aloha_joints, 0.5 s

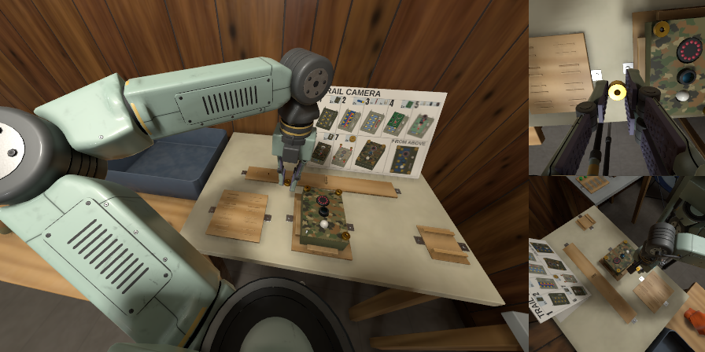R joints -73 118 64 125 53 93 -53, 557 -2 154, 1 1 -100, -11 -99 -1, 18. Torso joints 619. Base. Camera 236 12 490, 69 10 -71, 15 -99 0
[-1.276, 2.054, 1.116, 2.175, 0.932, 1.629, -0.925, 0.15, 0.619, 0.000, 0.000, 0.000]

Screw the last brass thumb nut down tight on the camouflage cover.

[-1.240, 2.074, 0.945, 2.356, 0.791, 1.598, -2.132, 0.10, 0.618, 0.000, 0.000, 0.000]
